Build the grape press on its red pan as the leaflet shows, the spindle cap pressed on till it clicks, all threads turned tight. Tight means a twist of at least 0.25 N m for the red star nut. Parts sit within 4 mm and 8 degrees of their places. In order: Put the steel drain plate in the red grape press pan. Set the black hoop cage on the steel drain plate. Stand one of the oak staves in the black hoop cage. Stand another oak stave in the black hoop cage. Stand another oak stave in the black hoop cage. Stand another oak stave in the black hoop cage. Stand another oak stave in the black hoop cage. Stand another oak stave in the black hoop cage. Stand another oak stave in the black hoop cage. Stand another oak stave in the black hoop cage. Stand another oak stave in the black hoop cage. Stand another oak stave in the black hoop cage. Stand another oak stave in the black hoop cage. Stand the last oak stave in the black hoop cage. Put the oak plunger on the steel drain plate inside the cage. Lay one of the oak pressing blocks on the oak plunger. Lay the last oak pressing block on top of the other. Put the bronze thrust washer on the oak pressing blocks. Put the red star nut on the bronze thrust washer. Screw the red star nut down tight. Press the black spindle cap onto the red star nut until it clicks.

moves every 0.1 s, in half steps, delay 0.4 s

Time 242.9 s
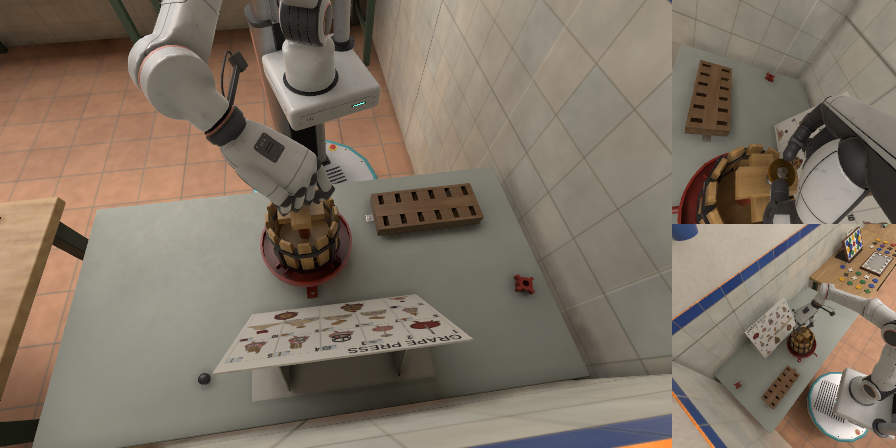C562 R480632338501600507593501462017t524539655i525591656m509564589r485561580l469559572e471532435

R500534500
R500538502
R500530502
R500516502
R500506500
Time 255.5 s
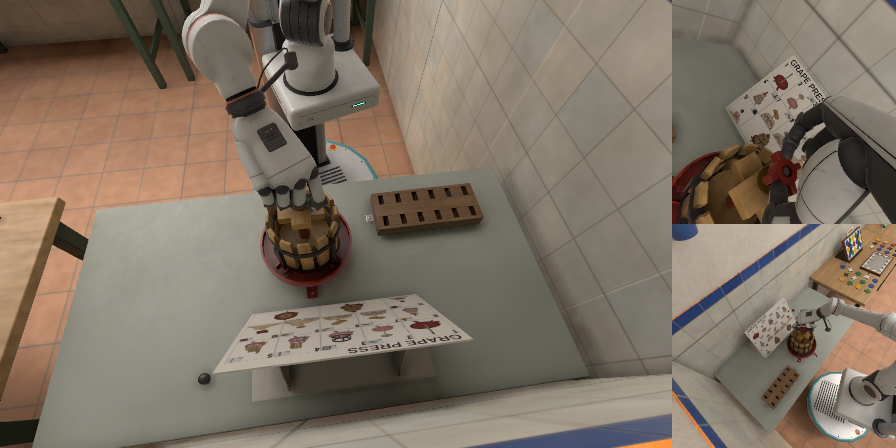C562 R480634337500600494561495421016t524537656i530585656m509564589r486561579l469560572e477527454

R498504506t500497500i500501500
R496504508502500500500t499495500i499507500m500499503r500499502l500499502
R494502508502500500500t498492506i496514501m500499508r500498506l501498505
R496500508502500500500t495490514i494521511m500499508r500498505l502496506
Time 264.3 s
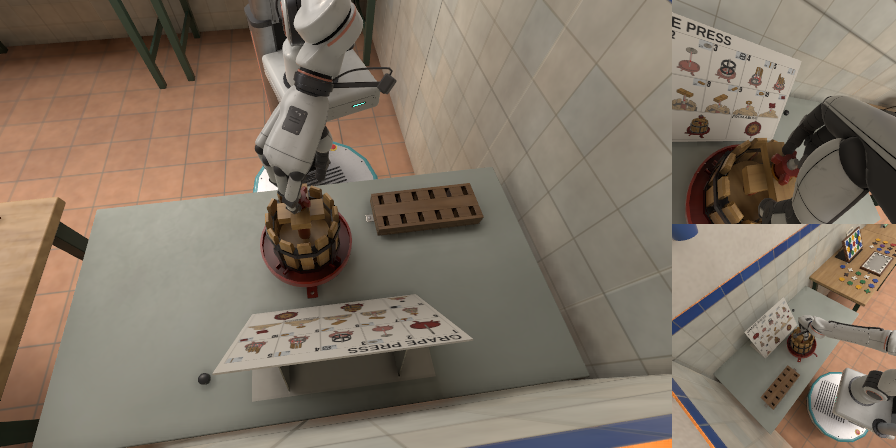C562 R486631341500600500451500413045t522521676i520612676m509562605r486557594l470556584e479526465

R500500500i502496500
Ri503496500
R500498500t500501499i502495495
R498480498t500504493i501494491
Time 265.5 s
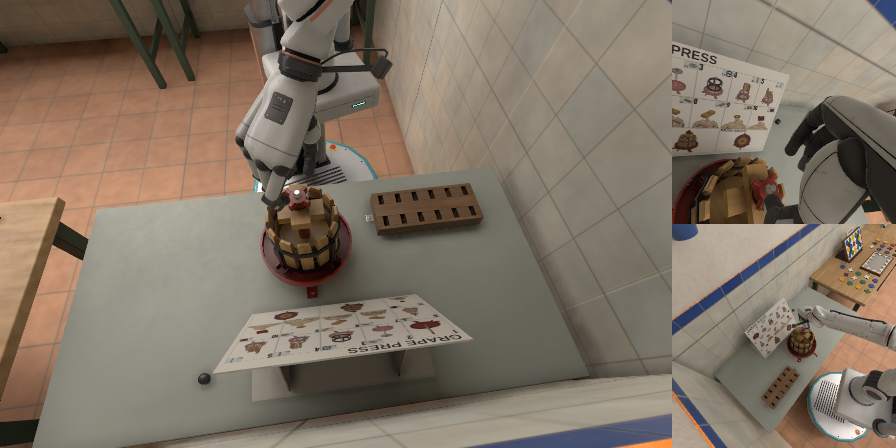C562 R480620333500600500451500413036t522526667i522605664m509562605r486557594l470556584e479526464

R447560427496494500500t500498497i499503500m500500501r500500501l500500501
R445560427496494500500i499506501
R447560429496494502500
R447560429496494502500
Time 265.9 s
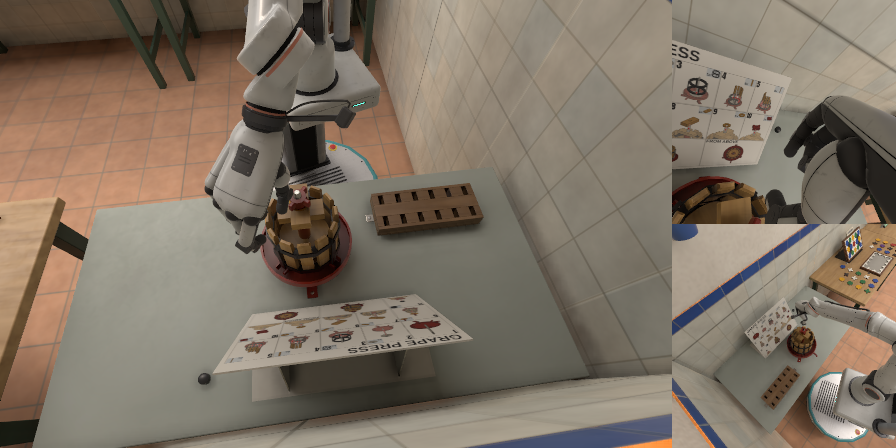C562 R467632315500600502456502410026t522533665i523599662m509562602r486557591l470556582e479530442

R447560429496494500500
R445560427496496500500
R447560429496496502500
R445562427496494502500
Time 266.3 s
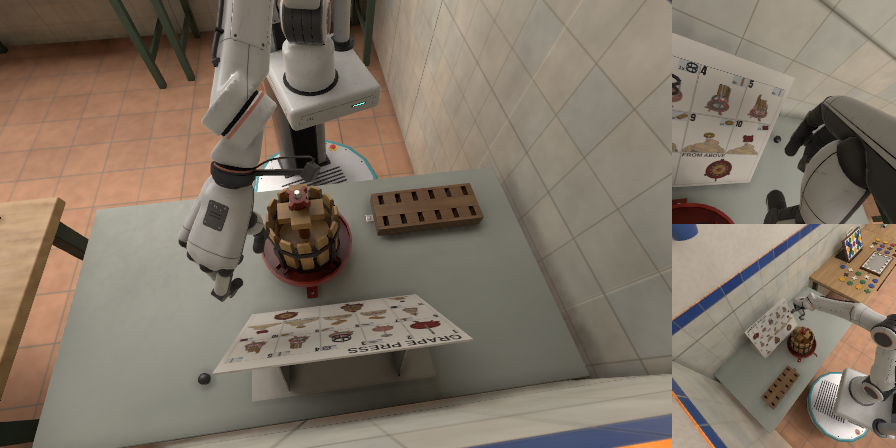C562 R455645300500600502461502408034t522528662i522605663m509561605r486557594l469555584e474537424

R445560427496494500500
R447560429496494500500
R447564431496494502500
R451568434496496502500
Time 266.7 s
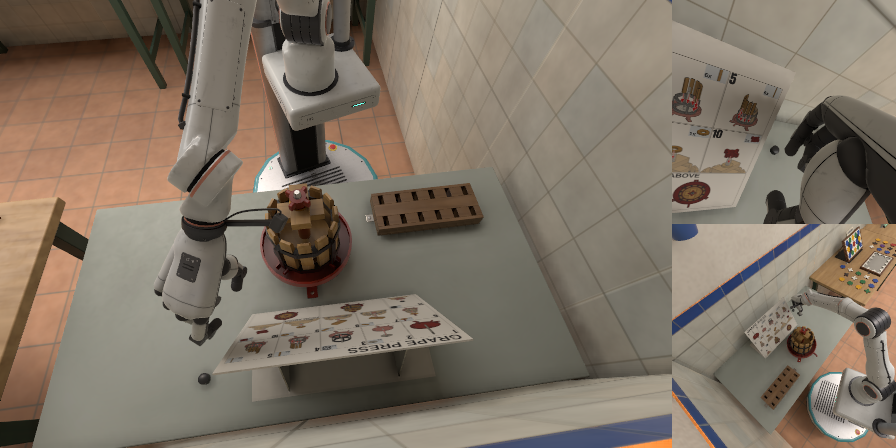C562 R444657284500600502465502406034t522528662i522605663m509561605r486557594l469555584e468549407

R453570434496496500500
R459574442496496500500
R462578450496496502500
R476572467
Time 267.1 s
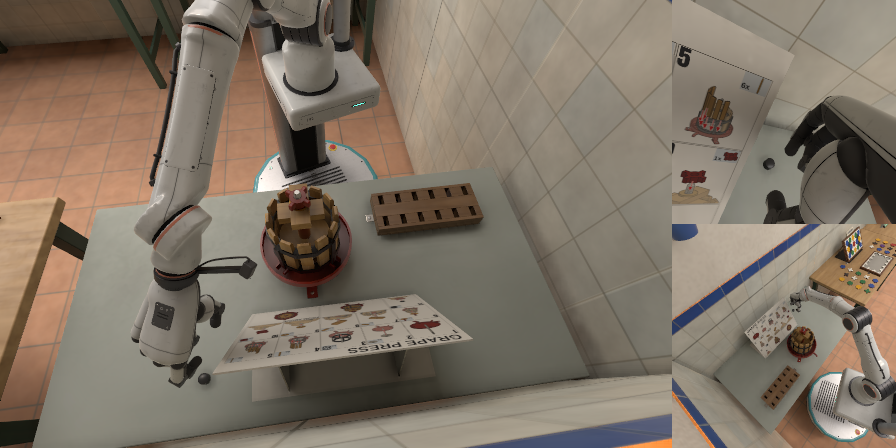C562 R432671269500600502469502405034t522528662i522605663m509561605r486557594l469555584e461567393

R489558481
R496532494
R500512500496500500500
R500500500
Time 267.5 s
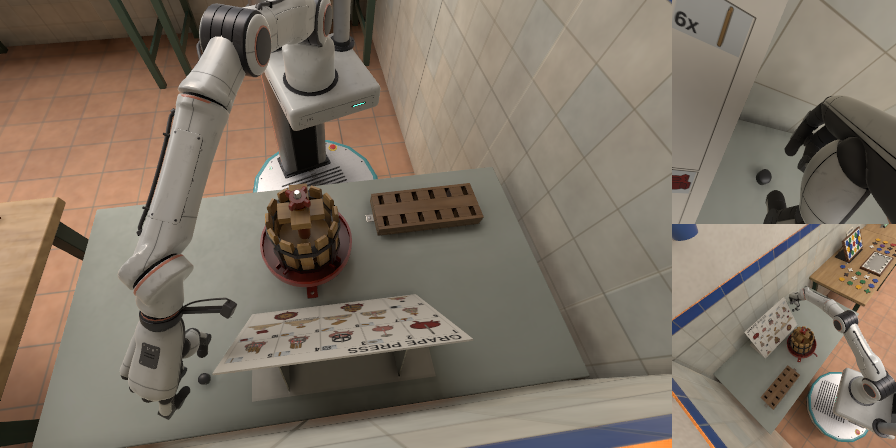C562 R424686258500600502472502404034t522528662i522605663m509561605r486557594l469555584e456587384

hold
hold
R504526500t501503496i501498495
R504550500498500502500t502506493i502495493
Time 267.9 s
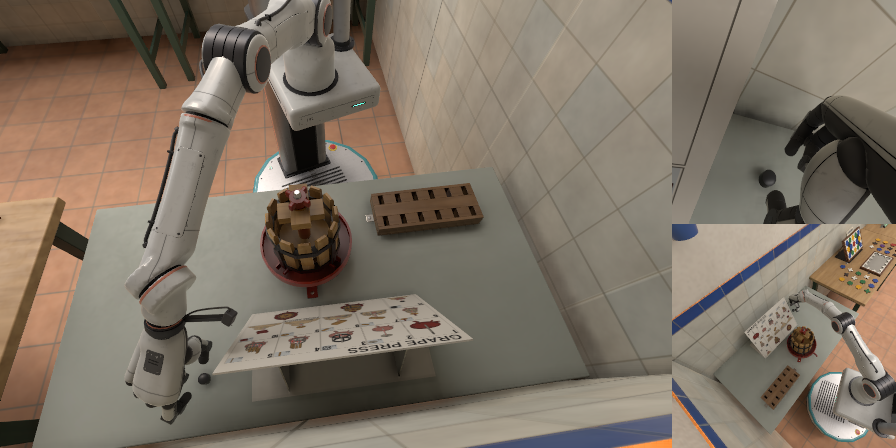C562 R424690257500600500472500404034t522528662i522605663m509561605r486557594l469555584e455590383

R504556502
R502538502i501496498
R500520502t500501499i500495500
R500506500t500501500i500495500
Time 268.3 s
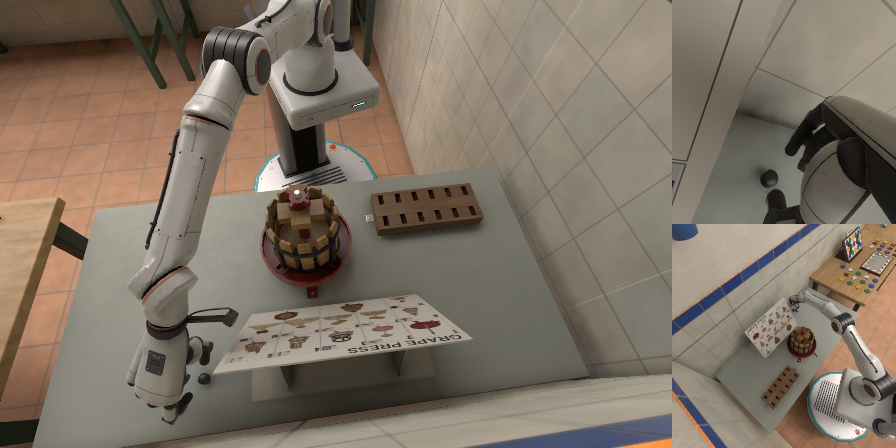C562 R424696257500600500472500404029t523531658i523602658m509561605r486557594l469555584e455593382

Rt500502500i500495500
Rt501505500i501495500
Rt501505500i501495500
Rt501504500i501495500
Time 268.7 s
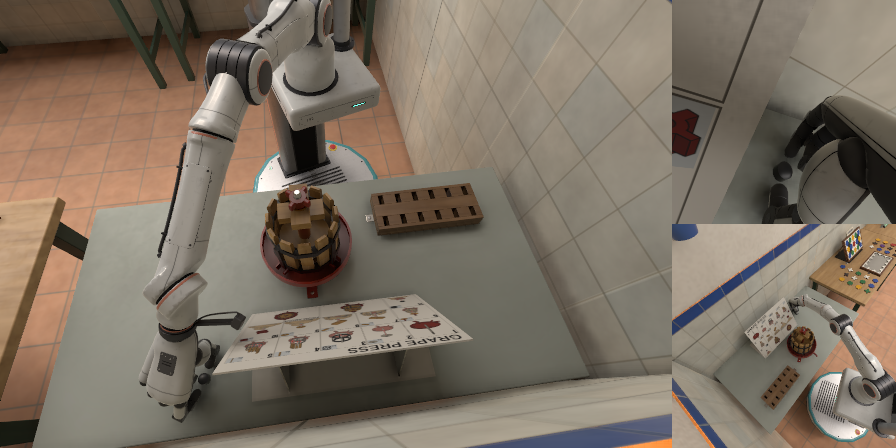C562 R424701257499600499472499404023t523534655i524596657m509561605r486557594l469555584e455596382

Rt500503500i500495500
Rt500503500i500495500
Rt500503500i500495500
Rt500504500i501495500
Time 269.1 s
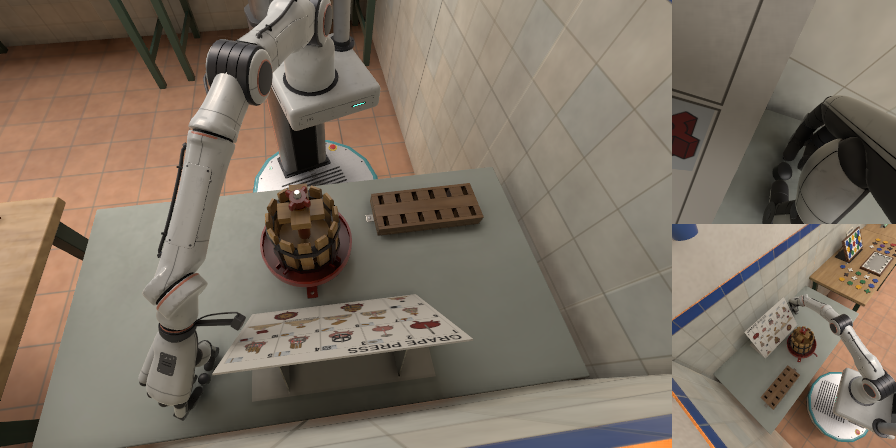C562 R424701257499600499472499404015t524539655i525590657m509561605r486557594l469555584e455596382

Rt500501500i500498500
Rt500502498i500498498r500500499
R500498502t501504498i501495497m500500496r500500496l501501497
R502482504t501506497i501494496m500499495l501501496
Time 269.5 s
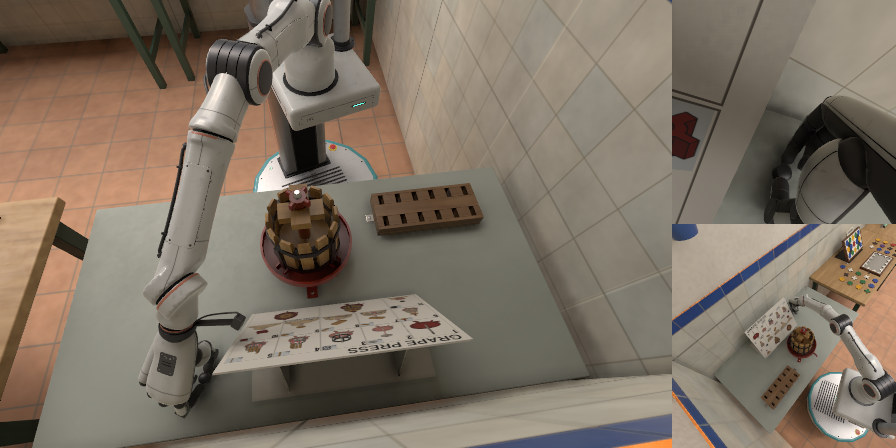C562 R424701257499600499472499404009t524542655i525585657m509561605r486557594l469555584e455596382

R506460508m500500495r500500496
R517442525500504500500t501508498i501494498m500500495r500500496l501501496
R528432543502508500500m500500495r500500496
R537430556502510500500m500500496r500501496l501501497
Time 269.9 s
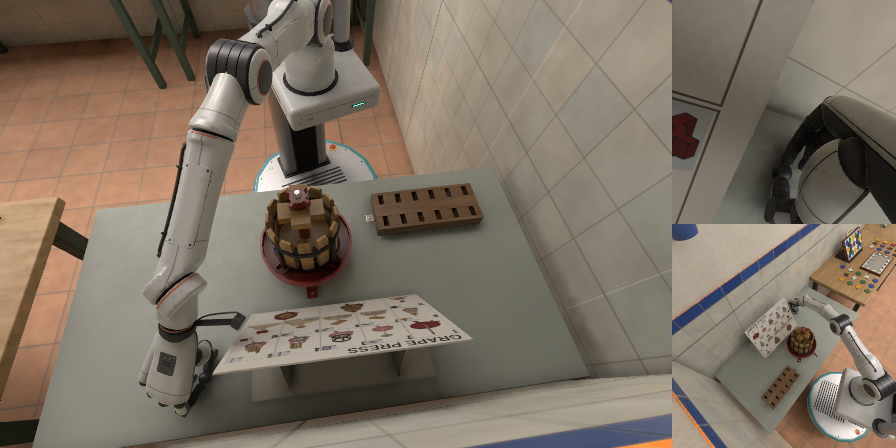C562 R424699257499600499472499404008t524543654i526583656m509561602r486557591l470556582e455595382

R541430564502512500500m500500496r500501496l500501497
R545430568502514500500i501493497m500500496r500501496l500501497
R545432568502514500500
R547432570504514498500m500501497r499501497l500501497
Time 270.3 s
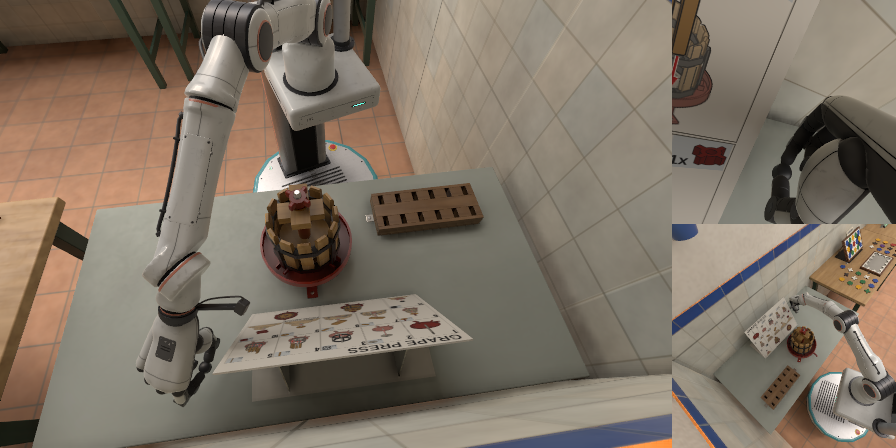C562 R430686265499600499468499405007t525544655i525583656m509561595r486557586l470557578e459576388

R547434570504512498500
R545436570504512500500m500502498r499502498
R547436570504514500500
R547434570504514500500
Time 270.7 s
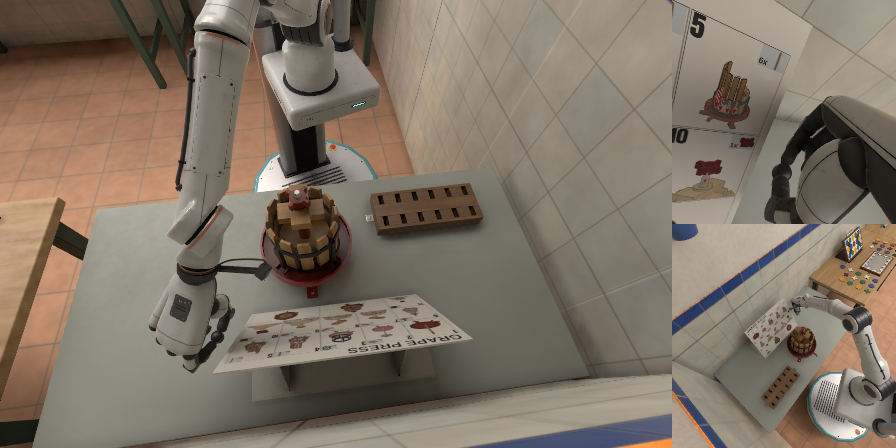C562 R440670279500600498458498409007t525544655i525583656m509562591r486558582l470559574e466556401

R545434570504512500500r500502499
R545434570504512500500
R545436568504514498500
R547436570504514498500
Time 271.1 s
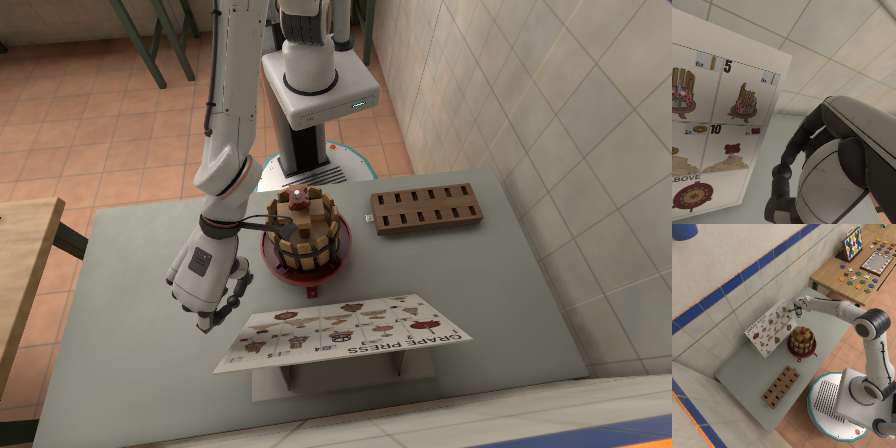C562 R449656294499600498449498414008t525544655i525583656m509564589r486560580l469559572e473542416

R547434570504514500500
R545436568504514500500
R545436568506512498500
R547438570506512498500
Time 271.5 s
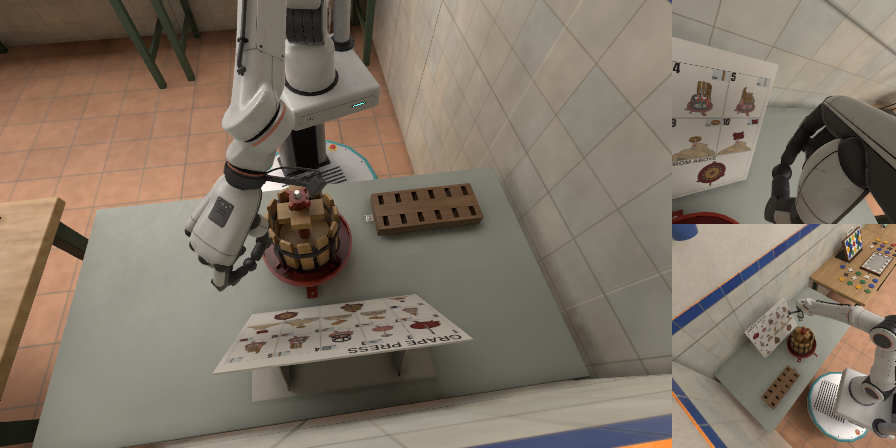C562 R459641309499600498441498419008t525544655i525583656m509564589r486561579l469559572e478533433

R549444572504514500500
R547458570504514500500
R541476562504512498500
R528504541504508498500
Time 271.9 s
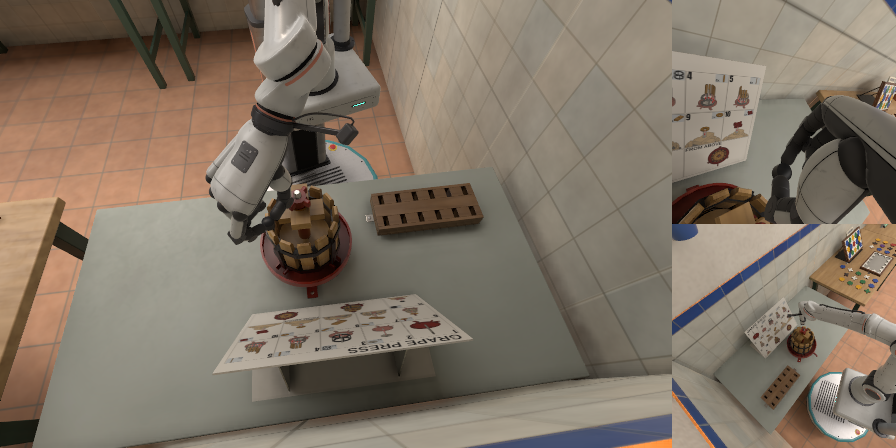C562 R469627324499600498433498426008t525544655i525583656m509564589r486561579l469559572e480528449

R515524523504504500500
R506524510
R502510504
hold
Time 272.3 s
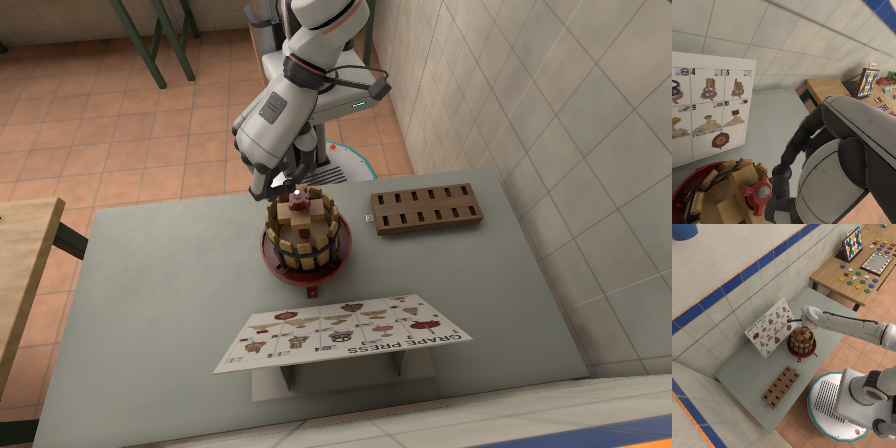C562 R478621337499600498427498432008t525544655i525583656m509564589r486561579l469559572e480527460

R500502500
R500504500
R500516500
R500528500502500500500
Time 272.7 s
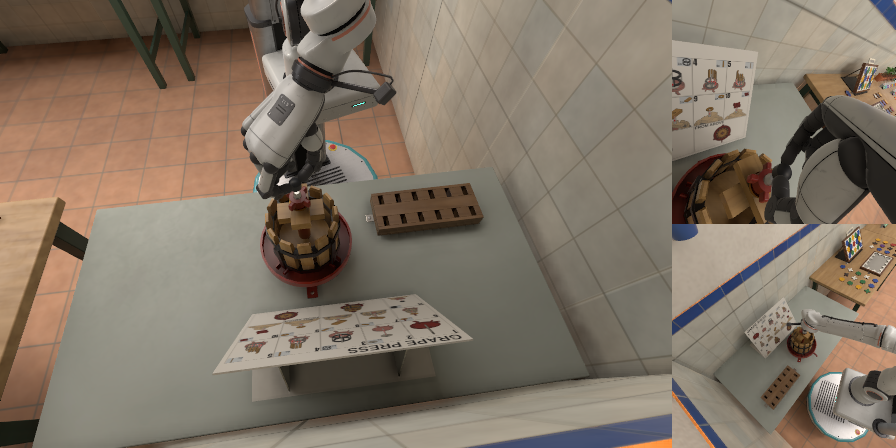C562 R479624338499600500426499432008t525544655i525583656m509564589r486561579l469559572e480527459

R500532500
R500526500
R500516500
hold
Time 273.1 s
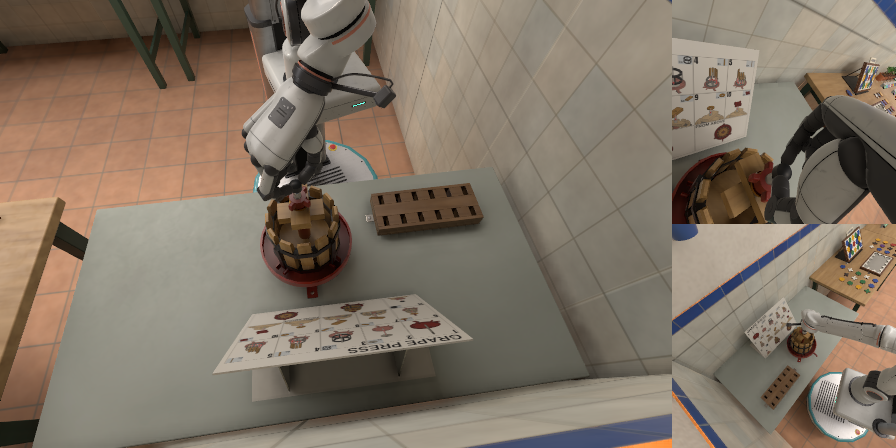C562 R479627338499600501426500432008t525544655i525583656m509564589r486561579l469559572e481527458

hold
R500504502t500508497i501492497m500500501
R500506504t501514494i503486494r500499501l500500501
R500508502t502518492i504483491r500500501
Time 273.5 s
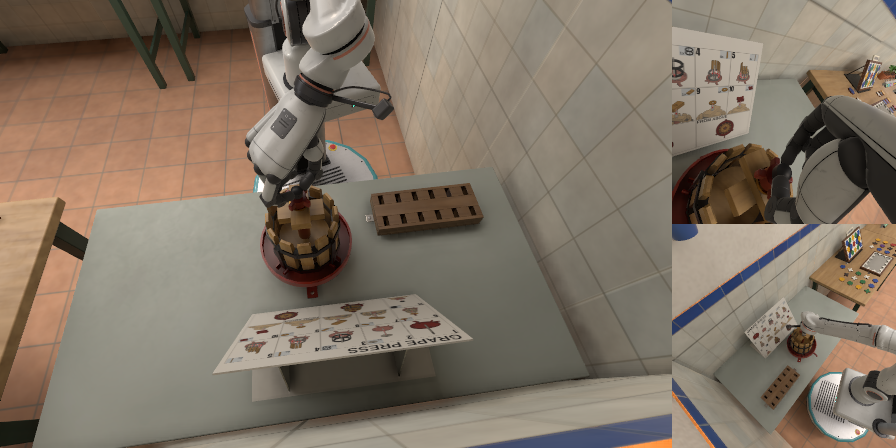C562 R479630338499600501426500432008t525544654i525583656m509564589r486561579l469559572e481527456

R500512502
R500520502t502519493i502481490m500500499r500501499l501500499
R500528502
R500534502t503518493
